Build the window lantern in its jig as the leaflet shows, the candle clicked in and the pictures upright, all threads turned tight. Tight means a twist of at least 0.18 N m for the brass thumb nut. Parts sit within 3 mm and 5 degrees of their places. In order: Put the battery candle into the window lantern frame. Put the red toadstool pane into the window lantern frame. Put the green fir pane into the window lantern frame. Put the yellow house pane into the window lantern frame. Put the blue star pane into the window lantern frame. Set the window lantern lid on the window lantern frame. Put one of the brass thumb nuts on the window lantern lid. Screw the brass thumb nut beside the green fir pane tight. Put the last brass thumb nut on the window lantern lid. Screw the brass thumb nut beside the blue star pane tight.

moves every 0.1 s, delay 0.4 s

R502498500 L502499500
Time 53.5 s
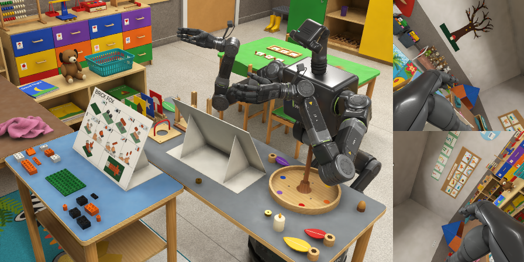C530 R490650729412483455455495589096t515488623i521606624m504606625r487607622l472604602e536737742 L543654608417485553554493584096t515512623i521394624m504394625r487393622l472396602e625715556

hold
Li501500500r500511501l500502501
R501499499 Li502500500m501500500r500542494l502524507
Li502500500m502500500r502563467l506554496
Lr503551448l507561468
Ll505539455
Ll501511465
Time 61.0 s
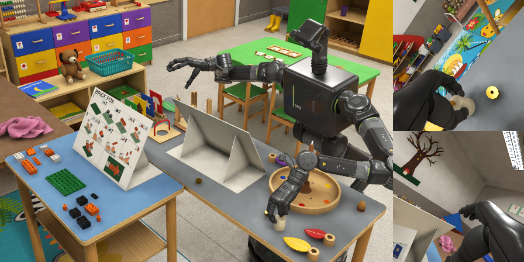C530 R483685685427564477439423481096t515488623i521606624m504606625r487607622l472604602e540715768 L576752540506599490585500553025t516471624i524436624m506427626r490459558l479460553e672709546

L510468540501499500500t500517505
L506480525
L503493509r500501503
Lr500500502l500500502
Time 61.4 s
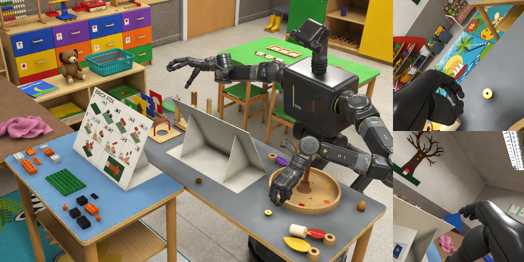C530 R483685685427564477439423481096t515488623i521606624m504606625r487607622l472604602e540715768 L579740552506599489585501553000t515455620i522440623m506442622r490459557l478459552e670706545

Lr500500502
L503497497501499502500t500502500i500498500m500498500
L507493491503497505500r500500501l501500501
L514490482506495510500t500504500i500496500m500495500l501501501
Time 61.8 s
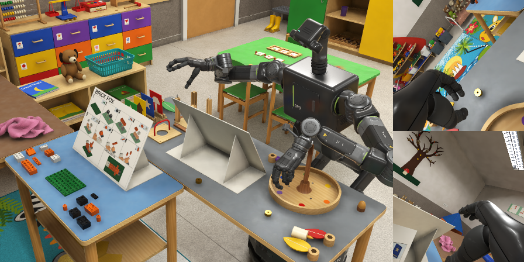C530 R483685685427564477439423481096t515488623i521606624m504606625r487607622l472604602e540715768 L581733561506599490584500554021t515471624i524435625m506435625r490461564l478460557e668705545

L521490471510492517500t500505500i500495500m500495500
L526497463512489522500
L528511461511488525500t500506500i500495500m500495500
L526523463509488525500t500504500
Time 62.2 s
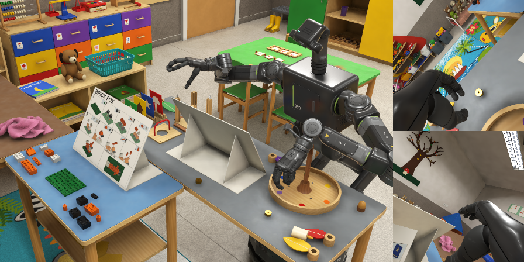C530 R483685685427564477439423481096t515488623i521606624m504606625r487607622l472604602e540715768 L582732558502600493583502556025t515473624i524433625m506433625r490460565l479460559e676703545

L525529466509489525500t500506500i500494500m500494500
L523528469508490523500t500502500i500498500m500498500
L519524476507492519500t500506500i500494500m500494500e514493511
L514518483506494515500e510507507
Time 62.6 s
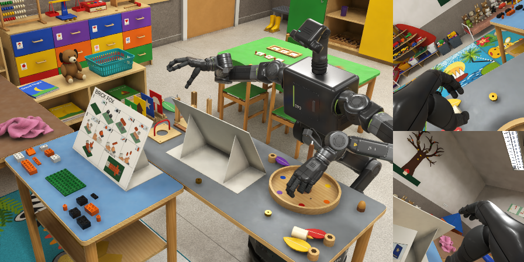C530 R483685685427564477439423481096t515488623i521606624m504606625r487607622l472604602e540715768 L592734543471595507570517570037t515479624i524427625m506427625r490460566l479461559e705691555

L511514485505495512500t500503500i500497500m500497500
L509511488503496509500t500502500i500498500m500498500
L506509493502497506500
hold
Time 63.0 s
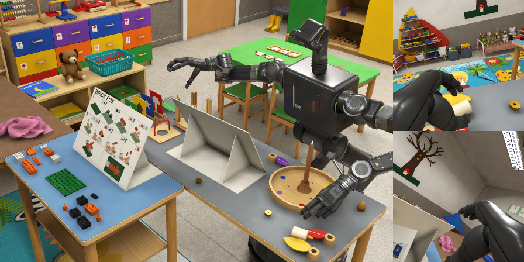C530 R483685685427564477439423481096t515488623i521606624m504606625r487607622l472604602e540715768 L599744531443581511553527581048t515484624i524422625m506421625r490460566l479461559e713686561

hold
hold
hold
L500499500
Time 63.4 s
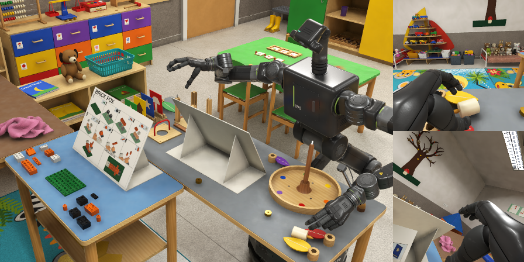C530 R483685685427564477439423481096t515488623i521606624m504606625r487607622l472604602e540715768 L602748527433573511545529584053t514487624i524419625m506419625r490460566l479461559e714689562

hold
L500500500
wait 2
L497502499
L495506498
